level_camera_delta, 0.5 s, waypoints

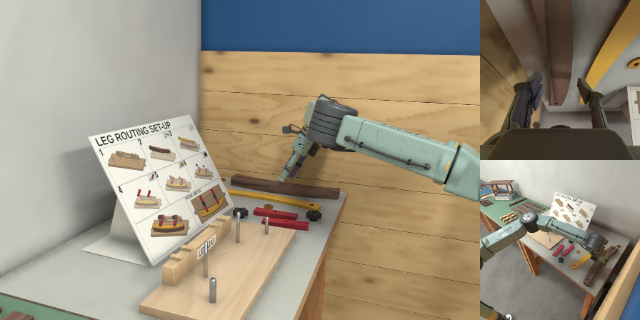R 158 361 1326, -42 89 18, -40 0 -92, 63. Base. Camera 424, 1 23 97, 100 -2 0

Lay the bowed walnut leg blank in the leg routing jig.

R484534506500500500472
